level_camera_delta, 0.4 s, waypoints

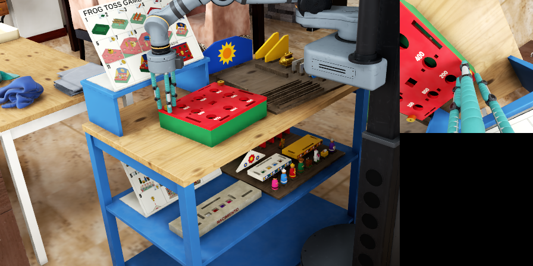R -172 719 1606, 0 100 0, -70 0 -72, 44. Base. Camera 816, -4 46 89, 100 8 0

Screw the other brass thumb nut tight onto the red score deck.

R500500500500498500460 B500500500
